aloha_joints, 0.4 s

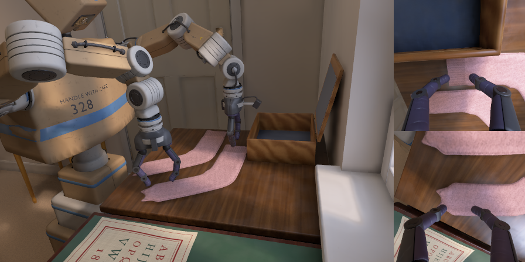R joints 119 10 -114 98 -68 20 138, 403 -128 47, 0 0 -100, 79 62 0, 48, tips 0 -33 146, 0 31 147. L joints 115 -2 -131 56 -65 39 -115, 517 155 47, 0 0 -100, 10 -100 0, 38, tips 0 27 146, 0 -27 147. Torso joints 332. Base. Camera 816 -663 457, -43 81 -39, 90 43 -10
[2.011, -0.034, -2.284, 0.976, -1.138, 0.682, -2.011, 0.30, 0.000, 0.027, 0.146, 0.000, -0.027, 0.147, 2.074, 0.174, -1.984, 1.702, -1.186, 0.356, 2.417, 0.38, 0.000, -0.033, 0.146, 0.000, 0.031, 0.147, 0.332, 0.000, 0.000, 0.000]

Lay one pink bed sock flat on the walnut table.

[1.958, -0.024, -2.280, 0.985, -1.104, 0.628, -1.992, 0.30, 0.000, 0.028, 0.146, 0.000, -0.027, 0.147, 2.016, 0.162, -2.005, 1.683, -1.162, 0.301, 2.412, 0.38, 0.000, -0.033, 0.146, 0.000, 0.032, 0.147, 0.332, 0.000, 0.000, 0.000]
